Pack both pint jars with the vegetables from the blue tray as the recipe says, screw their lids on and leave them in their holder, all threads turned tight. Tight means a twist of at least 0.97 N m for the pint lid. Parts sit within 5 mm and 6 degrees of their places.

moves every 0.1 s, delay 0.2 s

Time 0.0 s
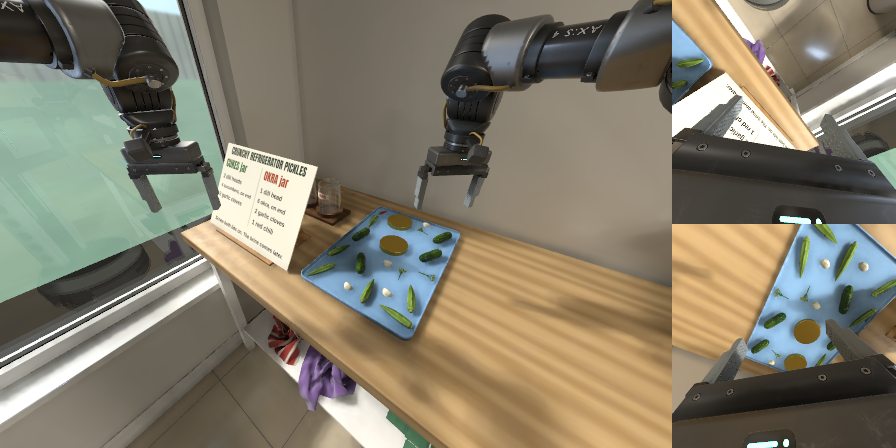C533 R568562367500600500400500492110e591492308 L428557355500600500400500492110e415489292 E495534

hold
R500499500 L500499500
R500495500e500496500 L500495500e500496500
R500490500e500491500 L500490500e500491500
R500486500e500486500 L500486500e499485500
R500483499e501482500 L500483499e499482500
R500478499e500479500 L500478499e500479500
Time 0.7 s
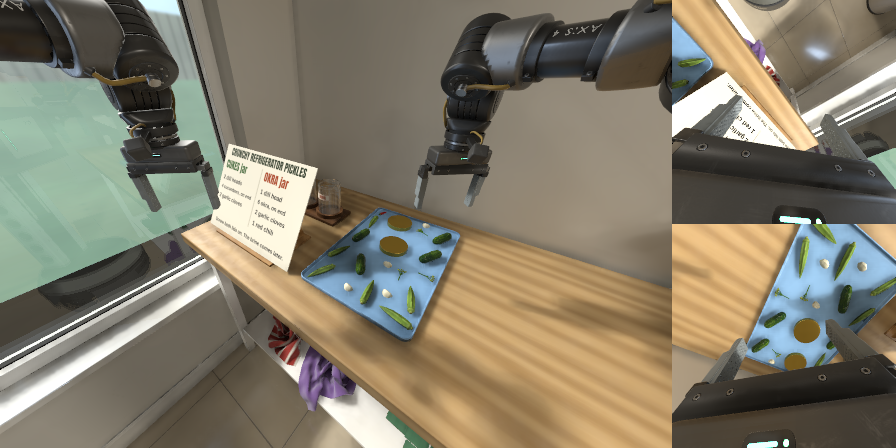C533 R568562367500600500400500492110e591492307 L428557355500600500400500492110e415489292 E495534

R500474500e498477499 L500474500e503477500
R500473500e497476499 L500473500e504476499
R500476500e498477499 L500475499e502477499
R500478500e499478500 L500478500e501478500
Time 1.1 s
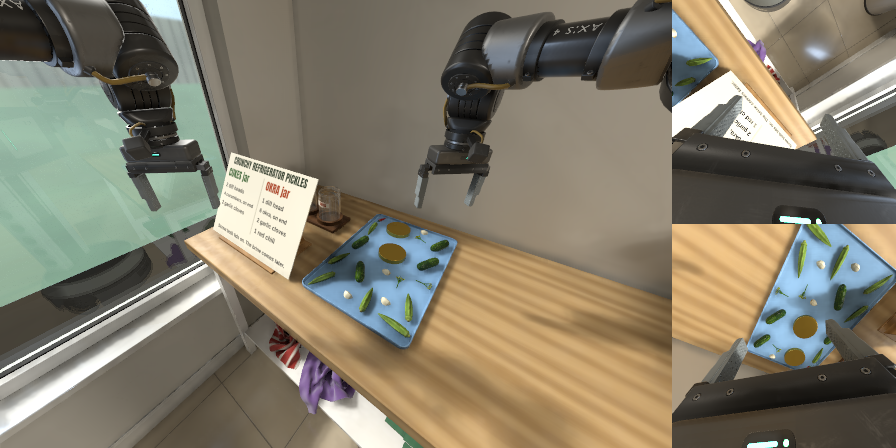C533 R568561367500600500400500492110e591491307 L428556355500600500400500492110e416488292 E495534

R500478500e500478500 L500479500e500479501
R500478500e500478500 L500479500e500478500
R500478500e500478500 L500477500e500478500
R500479499e501478500 L500478500e500478500
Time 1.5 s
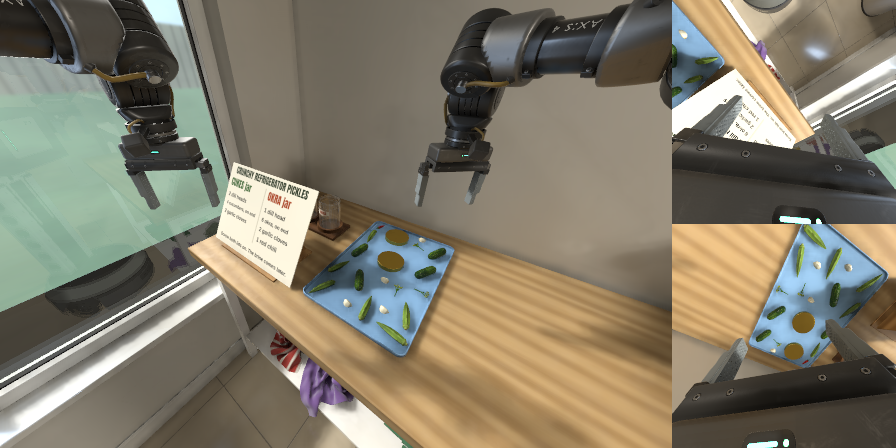C533 R568560367500600500400500491110e590490307 L428555355500600500400500492110e416487292 E495534

R500478499e500478500 L500478500e500478500
R500478500e500479500 L500479500e500478500
R500479500e501479500 L500479500e499479500
R500479500e500479500 L500478500e500479500
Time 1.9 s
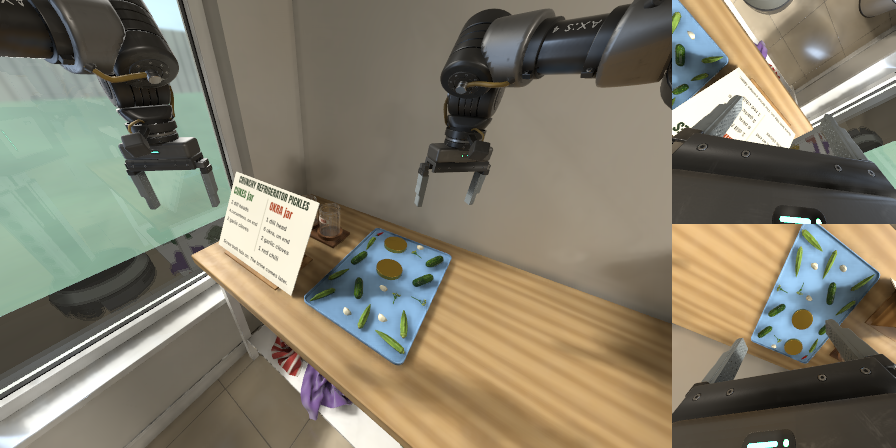C533 R568560367500600500400500492110e590490307 L428555355500600500400500492110e416487292 E495534

R500479500e500479500 L500479500e500479500
R500479500e500479500 L500479499e499479500
R500478499e500479500 L500478499e499479500
R500479499e501479500 L500479500e500479500
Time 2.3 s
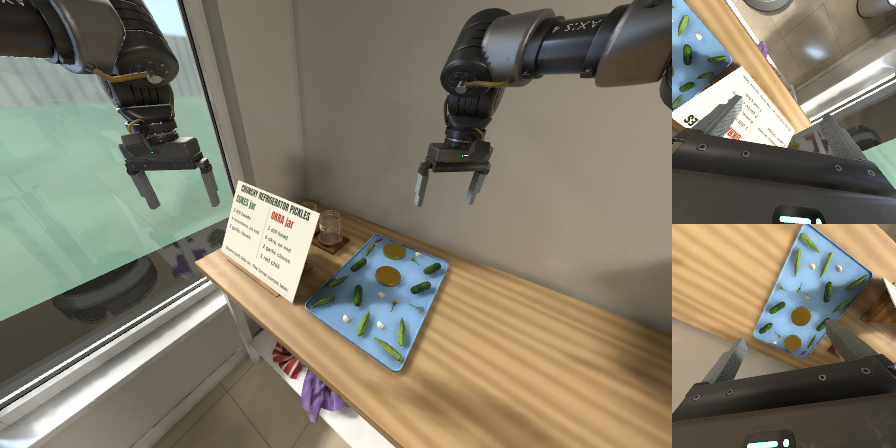C533 R568560367500600500400500491110e590491307 L428555355500600500400500492110e416488292 E495534

R500479500e500479500 L500479500e501478500
R500478500e500478500 L500478500e500478500
R500478500e500478500 L500478500e499478500
R500477500e500477500 L500477500e500478500
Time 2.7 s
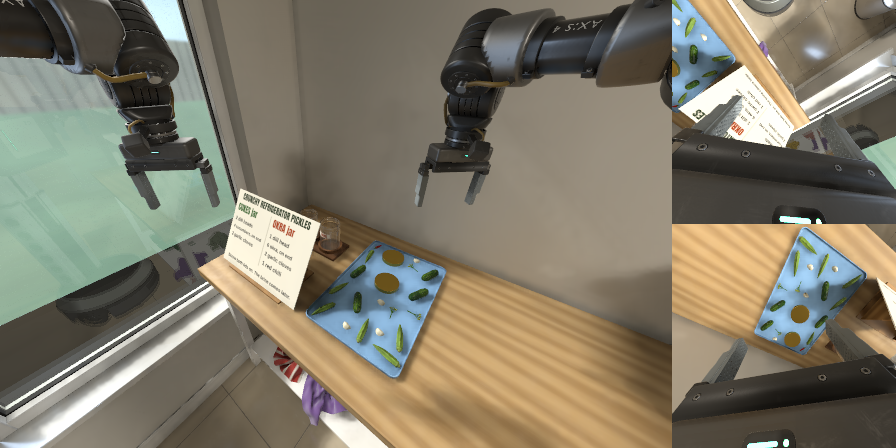C533 R568560367500600500400500492110e590491307 L428555355500600500400500492110e416488292 E495534

R500477500e500478500 L500477499e500478500
R500478500e500478500 L500478499e500478500
R500479500e501478500 L500479500e500478500
R500479499e501478500 L500479500e499478500
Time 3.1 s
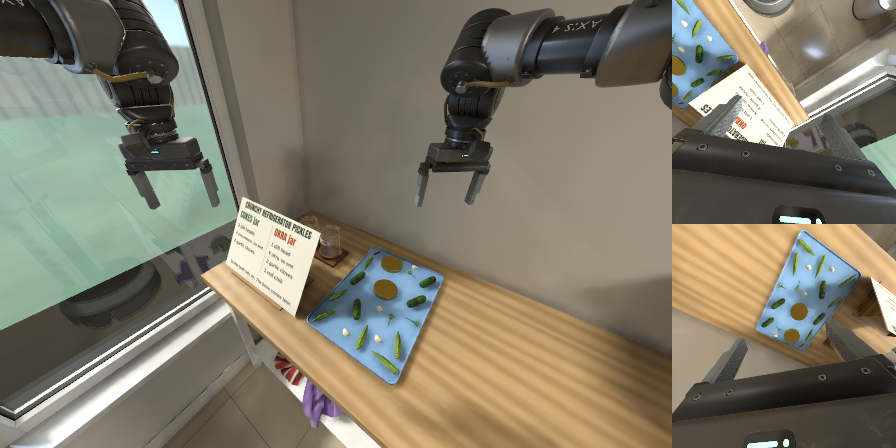C533 R568560367500600500400500491110e590491307 L428555355500600500400500492110e416488292 E495534

R500479499e501479500 L500479500e499478500
R500481500e502480501 L500481500e497480500
R500486500e503483502 L500486500e496483501
R500490500e502488501 L500490500e497488501
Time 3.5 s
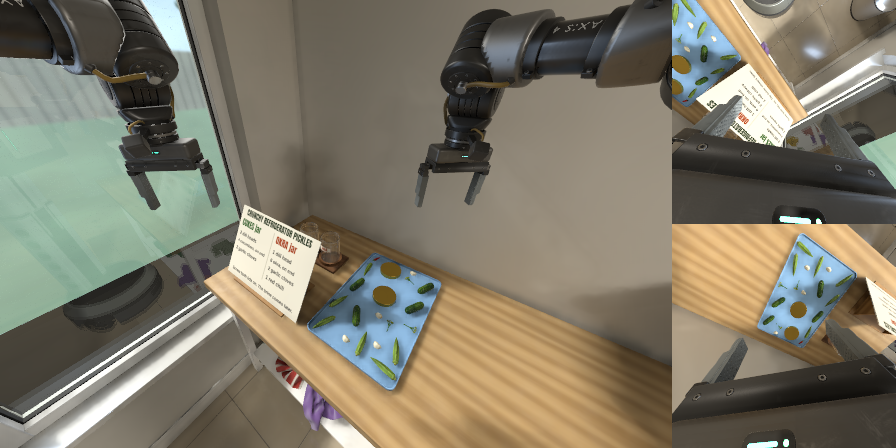C533 R568561367500600500400500492110e590490307 L428556355500600500400500492110e416487292 E495534

Le499494500
hold
hold
hold
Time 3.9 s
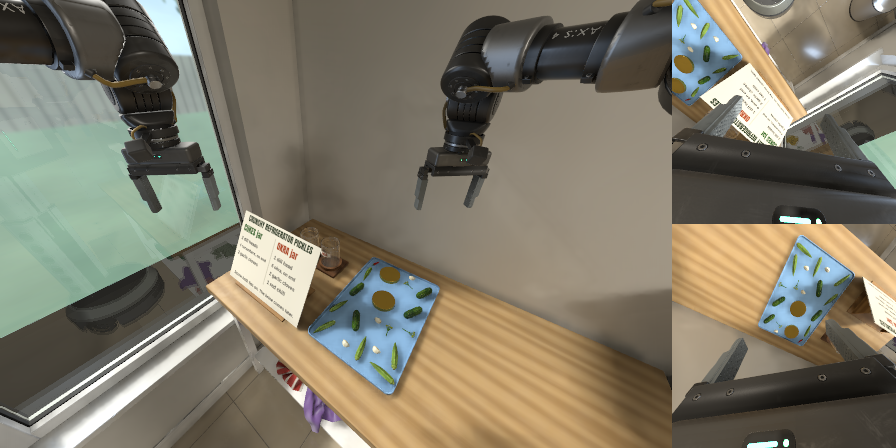C533 R568563367500600500400500492110e591492308 L428557355500600500400500492110e415489292 E495534

hold
R500498498500489500500 L502501480e483493485
R500497495500477500500 L503506460e467489471
R500497491500464500500 L503513445e456494465
R500498488500454500500 L503518441e455502470
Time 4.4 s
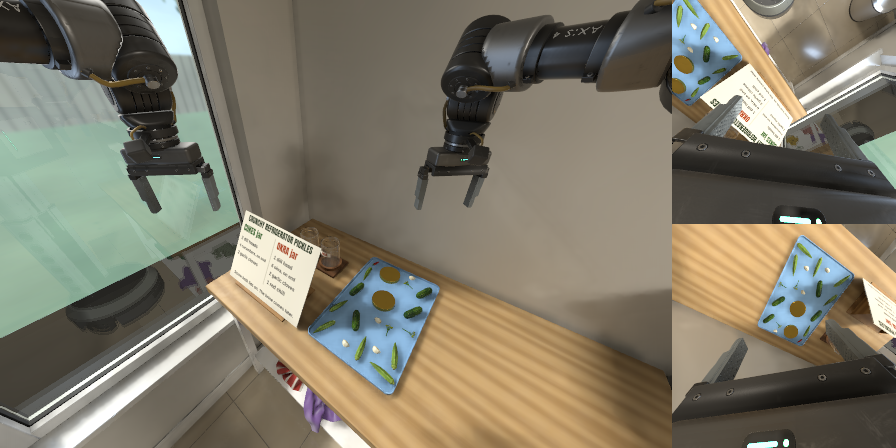C534 R568562367500600500401500486110e591491307 L428558352500600500400500492110e413488290 E495534

R500499488500448500500 L503519451e463506478
R501500491500447500500e507493491 L503516468
R502501493500446500500e509498494 L503511486
R503501493500445500500e509498494
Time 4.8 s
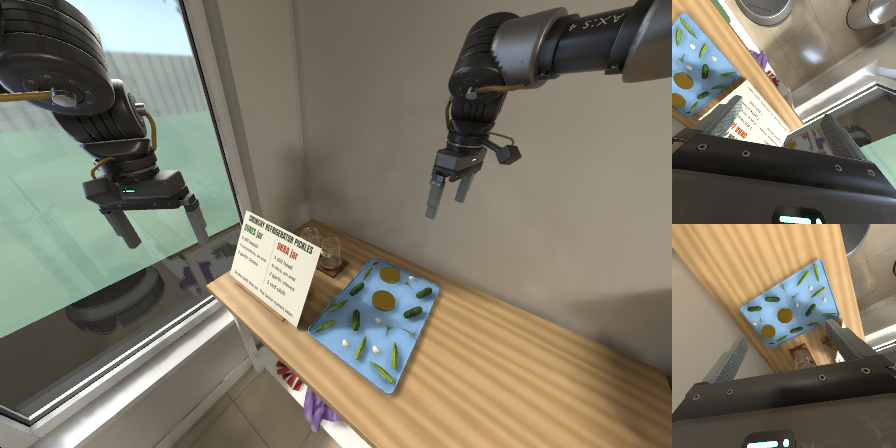C533 R568562363500600500433500425110e593487303 L430565330500600501400500492110e394488278 E495534

R502500491500445500500e509498493 L502501500
R501499489500445500500e508497493
R500499488500445499500e509499495
R500499489500445499500e508498494
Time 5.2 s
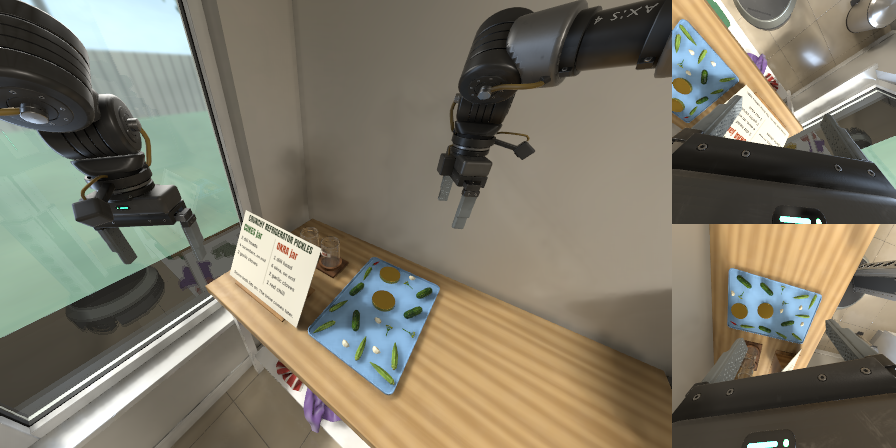C534 R568562359500600500495500400110e596487300 L430567327500600500400500492110e392488276 E495534

R500500490500445500500e510500494
R501500491500445500500e508498492
R502500491500445500500e508499493
R502500489500445500500e508499494
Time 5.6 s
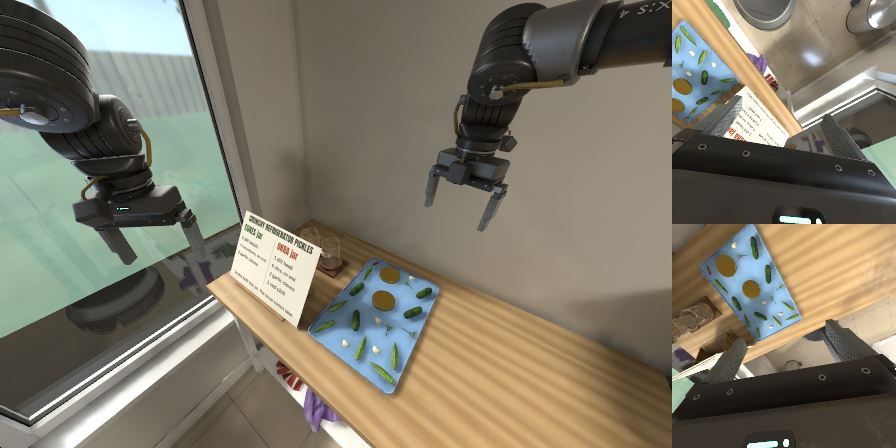C533 R569562355500600500568500426110e600486299 L430567327500600500400500492110e393488277 E495534

R501499489500445500500e508498494
R500499489500446500500e508499495
R500500490500449500500e506499495
R501500492500455500500e506500496
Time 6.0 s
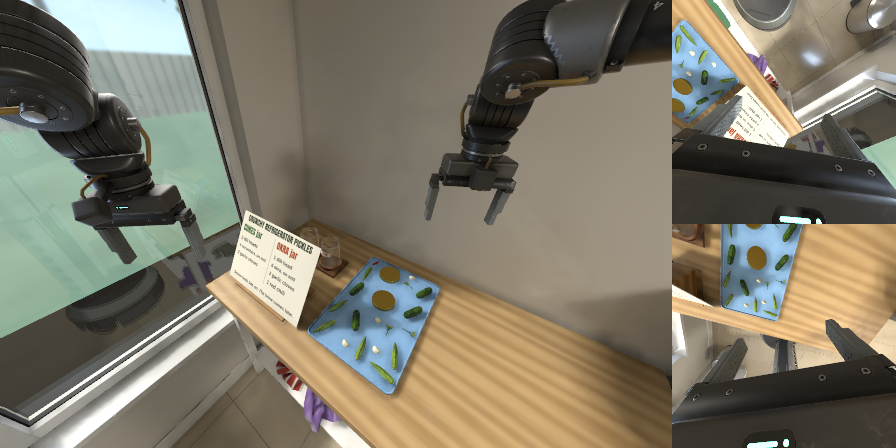C533 R569562351500600501600500496110e603485295 L430567327500600500400500492110e393488276 E495534

R501500494500465500500e506502499
R501500496500477500500e504502500
R500500498500488500500e502501500
hold
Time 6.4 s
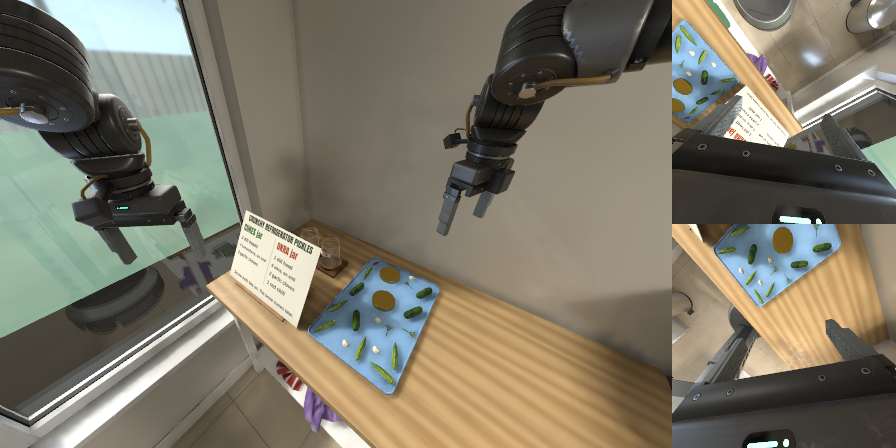C533 R569562347500600501583500556110e606486294 L430567327500600500400500492110e393488276 E495534

hold
hold
hold
B500500502
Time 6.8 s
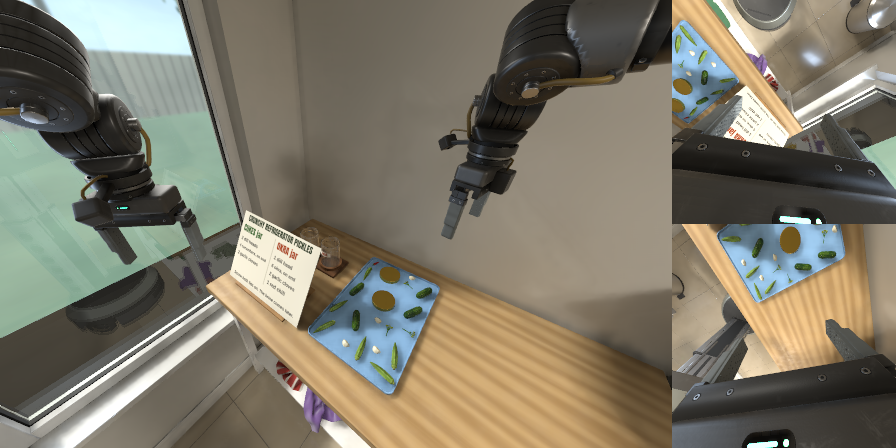C533 R569562347499600501576500565110e606486294 L430567327500600500400500492110e393488276 E495534

B500500510
R500500499 B500500521
L498500499 B500500531
R497499500 B500500540
R497499500500499499500 L497500499 B500500549
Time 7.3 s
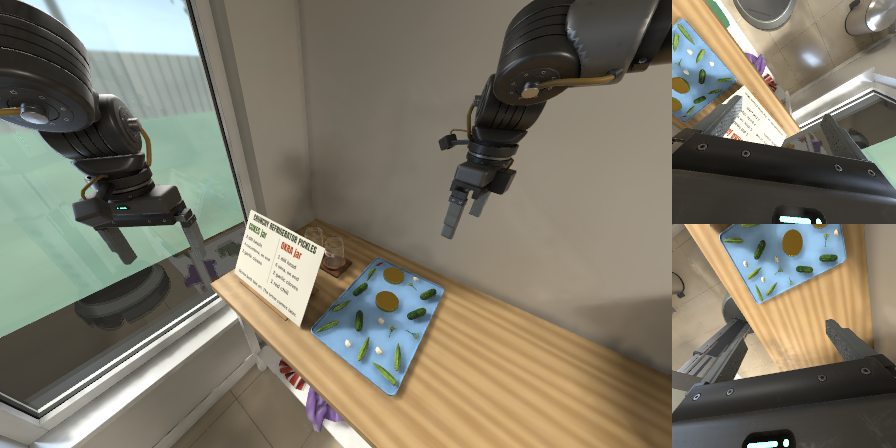C533 R569562347499600501576500565110e605486294 L430567327500600500400500492110e392488276 E495534

B500500558
R499500500 B500500564
L499500499 B500500570
B500500575
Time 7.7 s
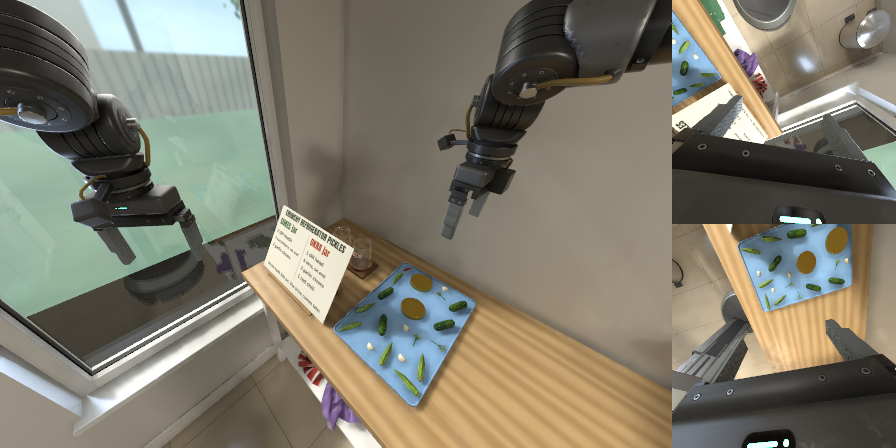C533 R569562347500600501576500565110e606486294 L430567327500600500400500492110e392488276 E495534

B500500576
R498499499 B500500577
B500500578
B500500577
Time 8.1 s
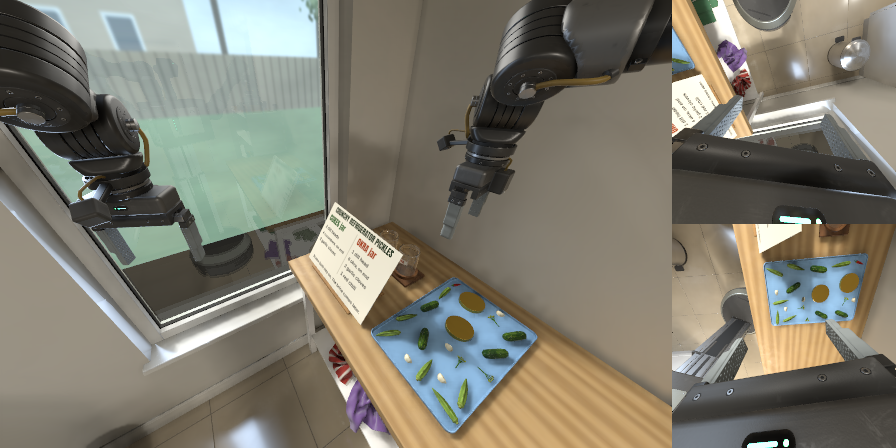C533 R569562347500600501576500565110e605486294 L430567327500600500400500492110e392488276 E495534

B500500572
B500500567
R502500500 B500500563
B500500555
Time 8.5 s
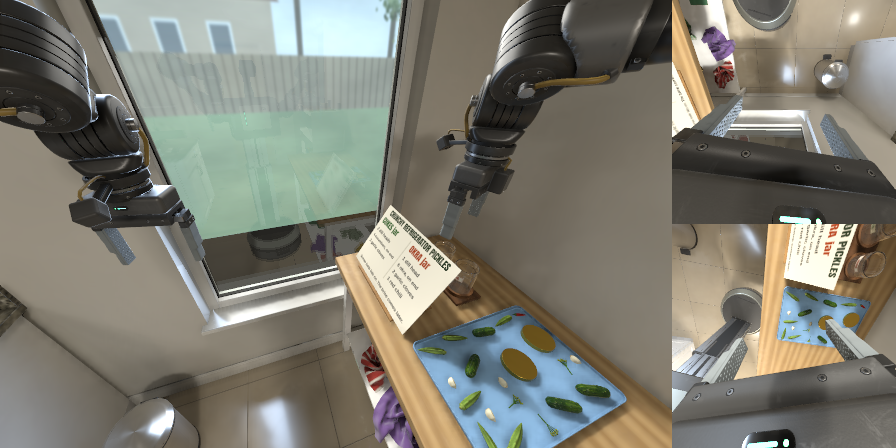C533 R569562347500600500576500565110e606486294 L430567327500600500400500492110e393489276 E495534

L501499500 B500500547
R501500499 B500500538
R502500499 B500500529
L502500500 B500500518
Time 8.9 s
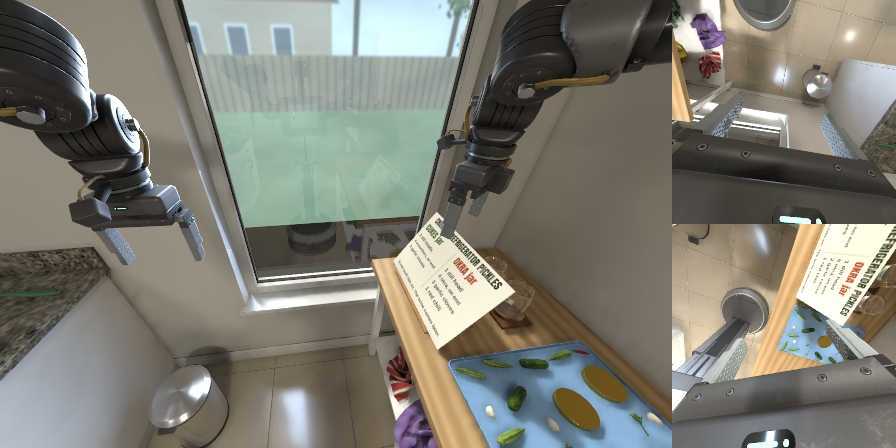C533 R569562347500600501576499565110e606486294 L430567327500600500400500492110e393488276 E495534

B500500508
R503500499 L503500501 B505500502
B515500499
R501501502 B527500499
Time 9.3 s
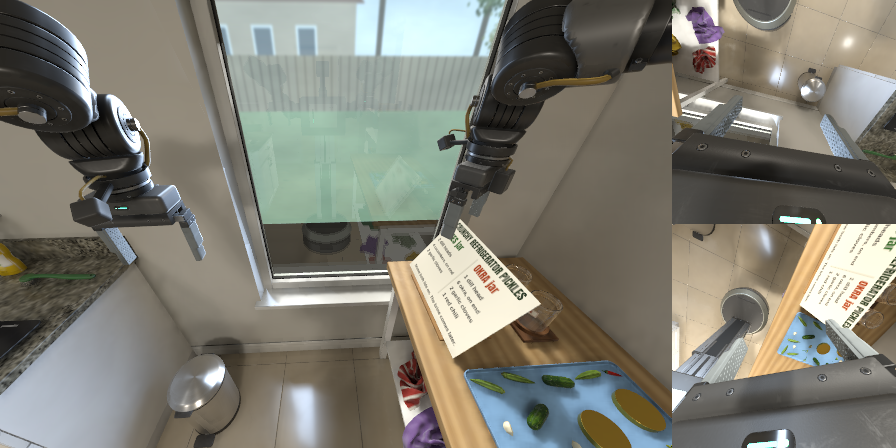C533 R569562347500600501576499565110e606486294 L430567327500600500400500492110e393489276 E495534

L499502506 B538500499
B547500499
B554500500
B560500500
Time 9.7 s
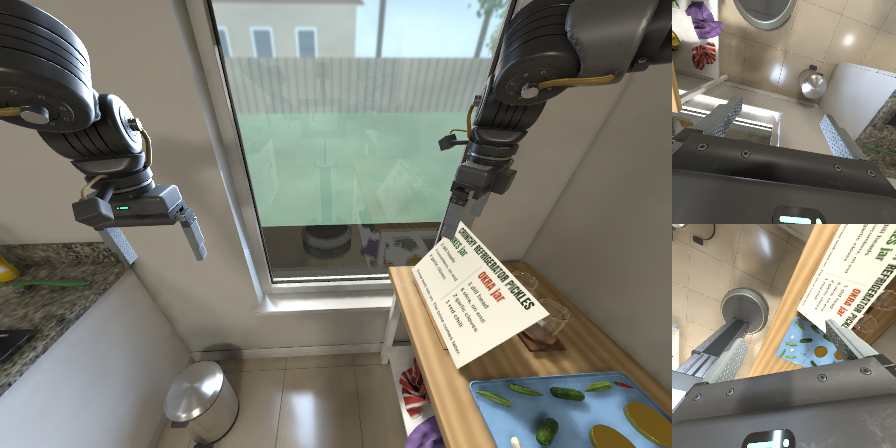C533 R569562347500600501576499565110e606486298 L430567327500600500400500492110e392489280 E495534

B562500499
B564500499
B562500500
B558500500
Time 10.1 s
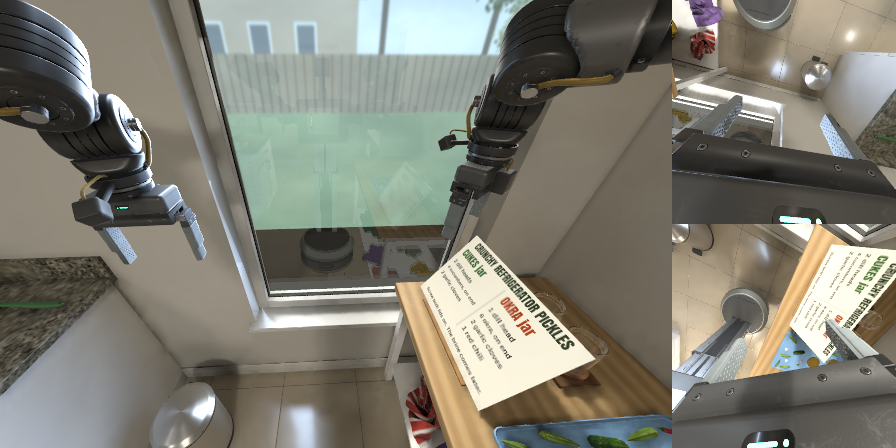C533 R569562347500600501576500565110e606486294 L430567327500600500400500492110e393488276 E495534

B552500500
B545500500
B534500500
B524500500
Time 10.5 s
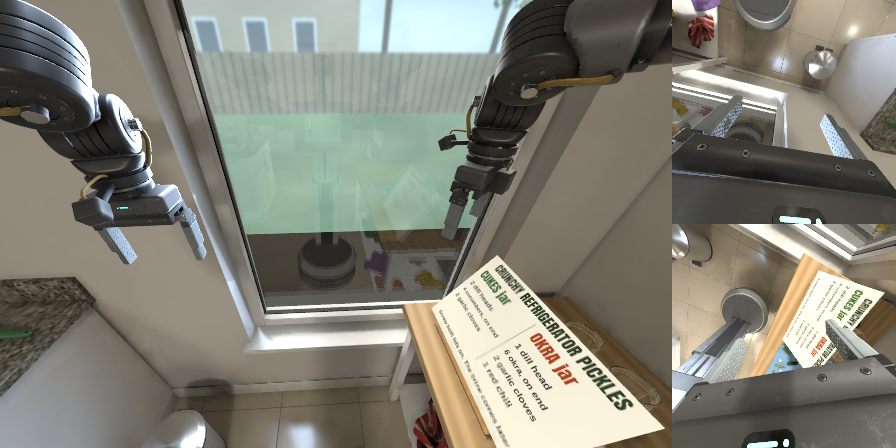C534 R569562347500600500576500565110e606486293 L430567327500600499400500492110e393488275 E495534

B512500500
B503500498
B499500495
B499500490
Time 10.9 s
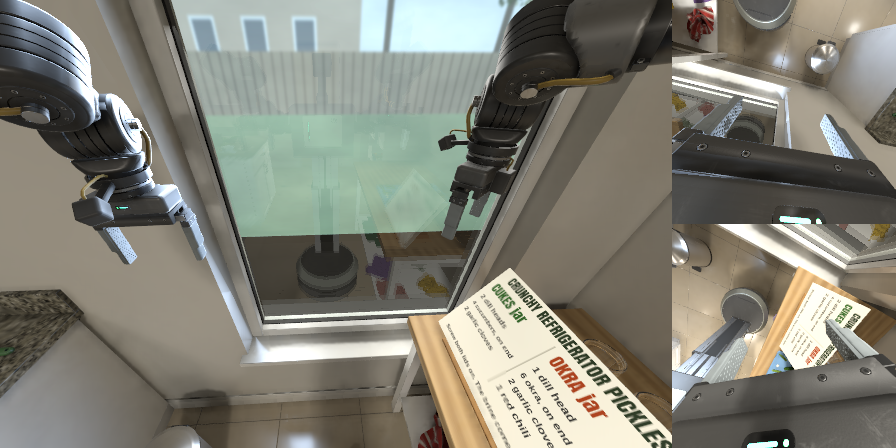C534 R569562347500600500576500565110e606486293 L430567327500600499400500492110e393488275 E495534

B500500484
B500500478
B500500473
B500500469
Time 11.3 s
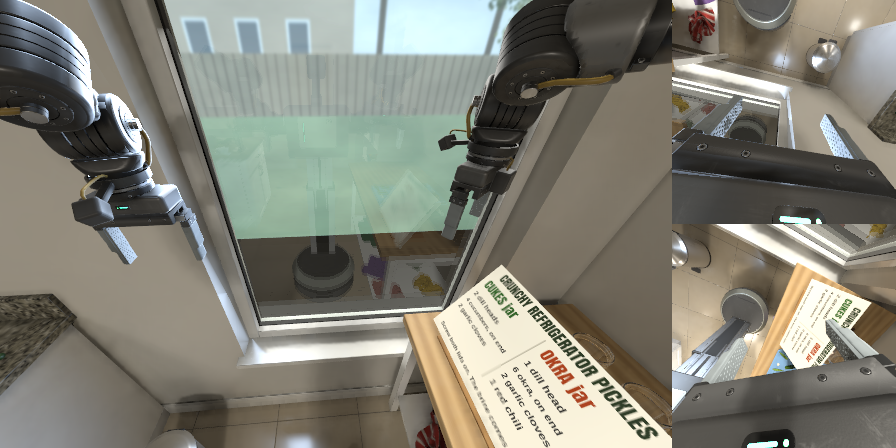C533 R569562347500600501576499565110e606486295 L430567327500600500400500492110e393489277 E495534

R501499498500501501500 B500500465
L501499498 B500500459
R501500499500500500500 B500500455
B500500450
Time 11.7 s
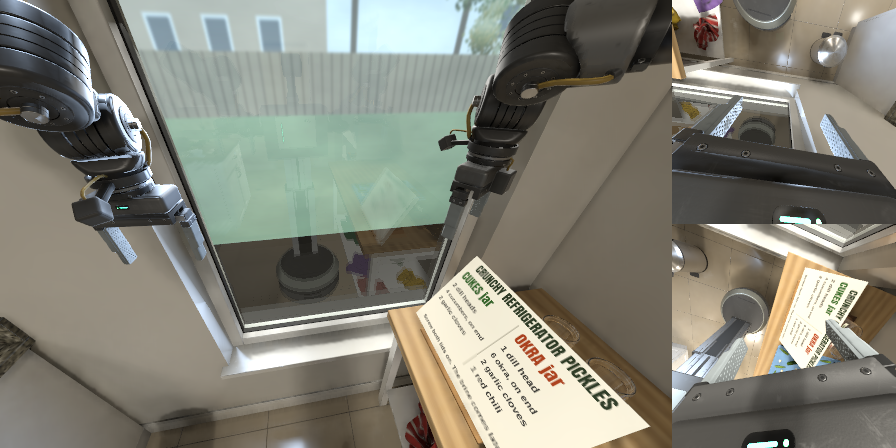C533 R569562347500600500576500565110e606486294 L430567327500600500400500492110e393488276 E495534

R501501501 B500500446
R501500500 L501500501 B500500443
B500500439
B500500434
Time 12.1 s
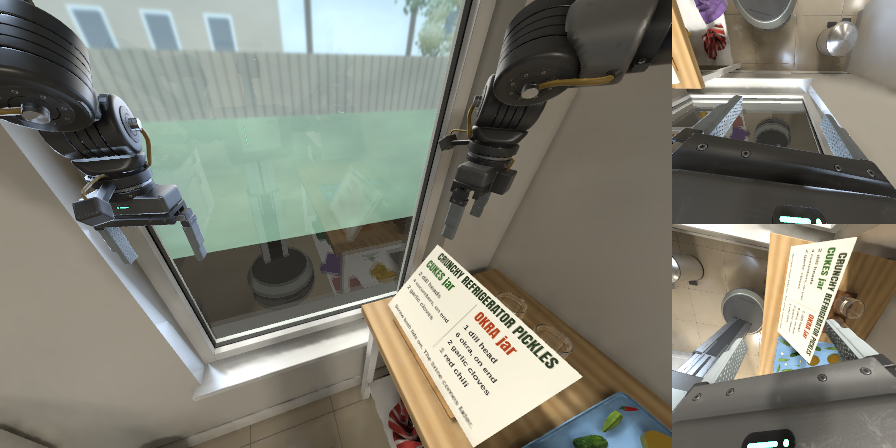C533 R570562347500600500576500565110e606486294 L430567327500600500400500492110e393488276 E495534

B500500432
B500500430
B500500426
B500500423
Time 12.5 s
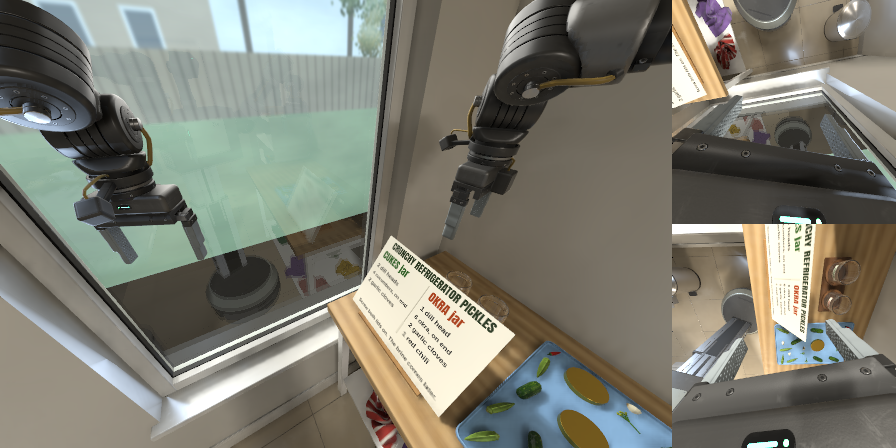C533 R570562347500600500576500565110e606486294 L430567327500600500400500492110e393488277 E495534

R501500499 B500500421
B500500419
L502499499 B500500419
B500500417
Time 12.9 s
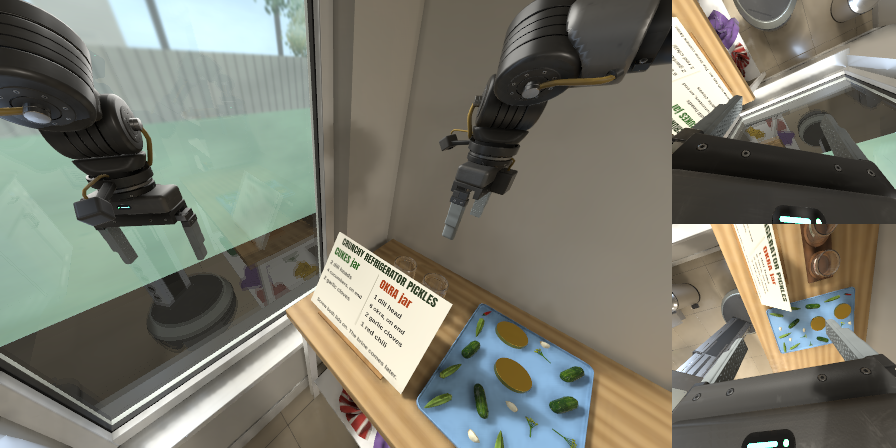C533 R570562347500600500576500565110e607486294 L430567327500600500400500492110e393488276 E495534

B500500415
B500500417
R500499499 B500500414
B500500415
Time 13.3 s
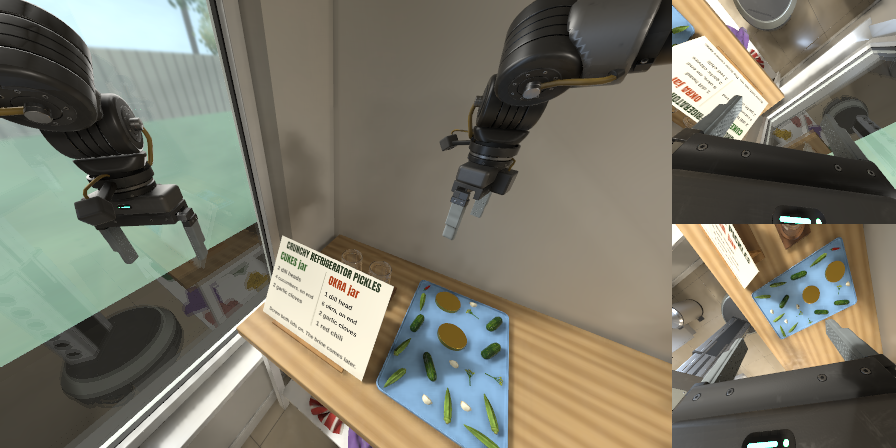C533 R570562347500600500576500565110e606486294 L431567327500600500400500492110e393488277 E495534

B500500415
B500500417
B500500417
B500500418
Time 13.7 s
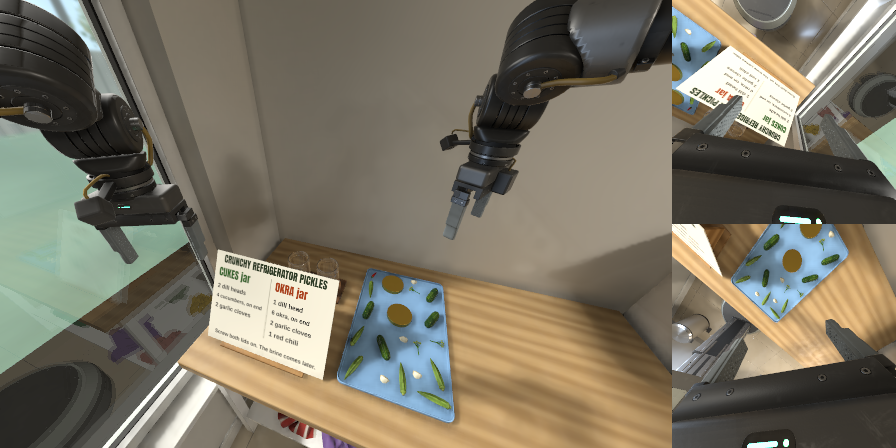C533 R570562346500600500576500565110e606486293 L431567327500600500400500492110e393488277 E495534

B500500420
B500500422
B500500423
B500500426
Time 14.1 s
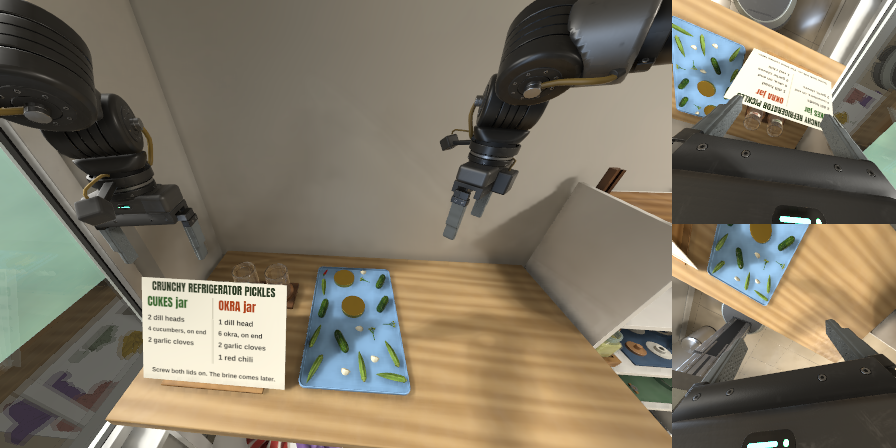C533 R570562346500600500576500565110e607486293 L431567327500600500400500492110e393488277 E495534

B500500430
L499500499 B500500433
B500500436
R499500500 B500500441
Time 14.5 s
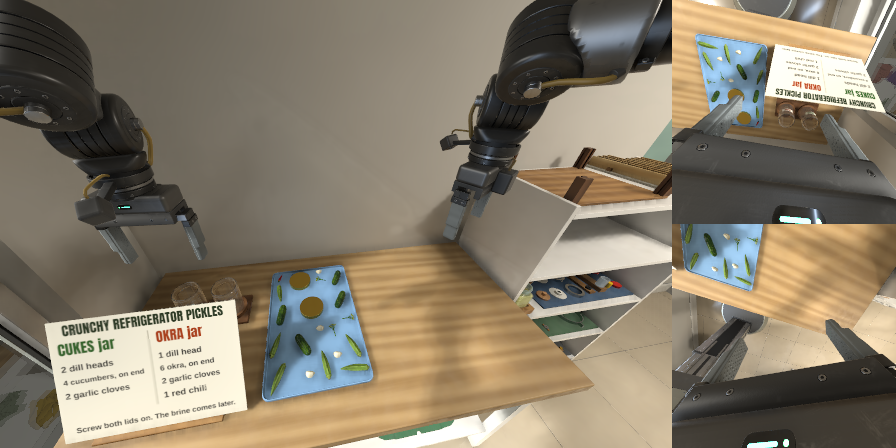C533 R570562346500600500576500565110e606486293 L431567327500600500400500492110e393488277 E495534

B500500444
B500500447
B500500452
B500500456
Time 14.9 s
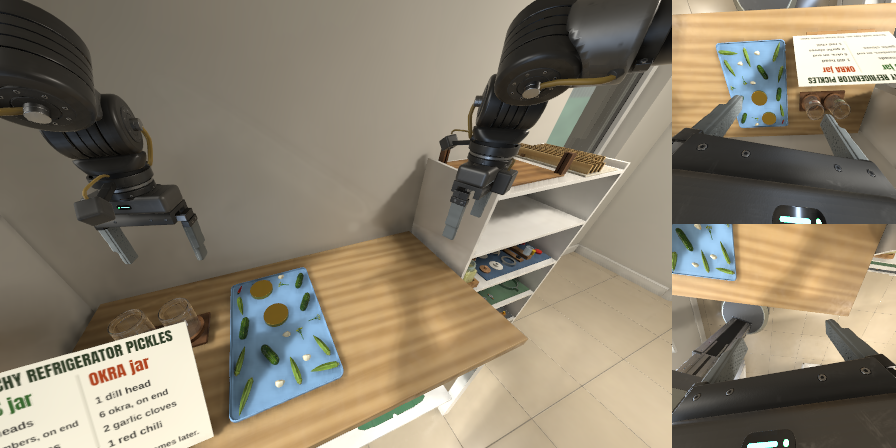C533 R570562347500600500576500565110e606486294 L430567327500600500400500492110e393488277 E495534

L499500499 B500500462
B500500467
R498499500 B500500471
B500500475
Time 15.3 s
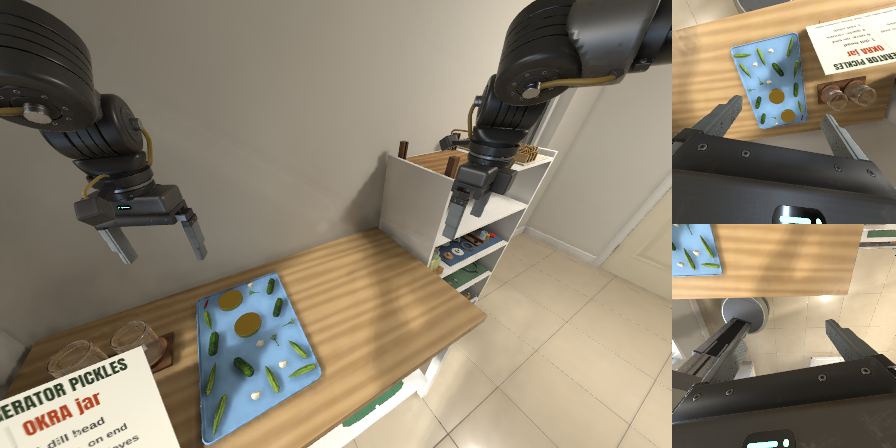C533 R570562347500600500576500565110e606486294 L430567327500600500400500492110e393488277 E495534

B500500481
B500500486
R499500500 L499500499 B500500491
hold
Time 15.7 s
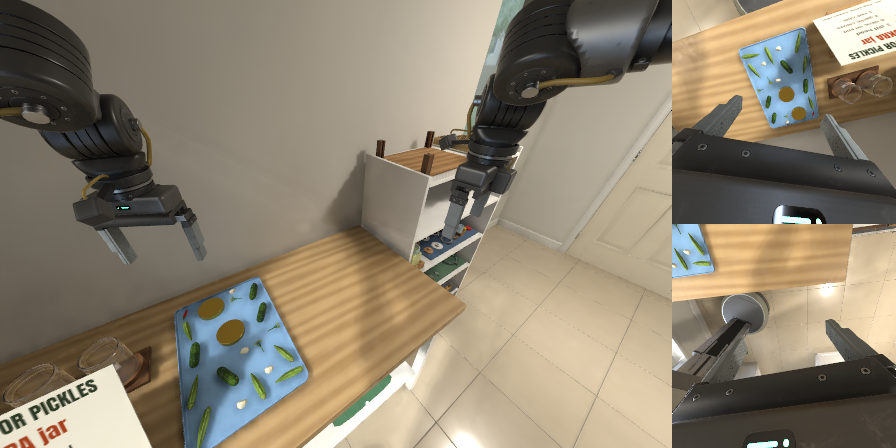C533 R569562347500600500576500565110e606486294 L430567327500600500400500492110e393488277 E495534

hold
hold
hold
hold
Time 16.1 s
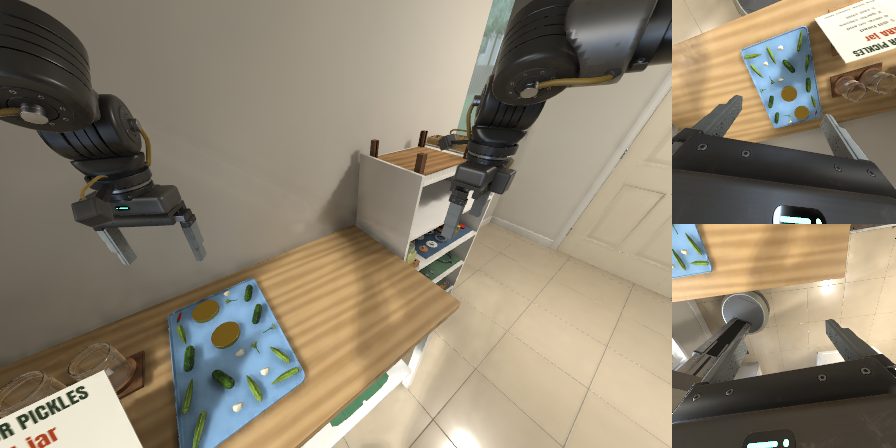C533 R569562347500600500576500565110e606486294 L430567327500600500400500492110e392489276 E495534

hold
E507504
E529519
E560539
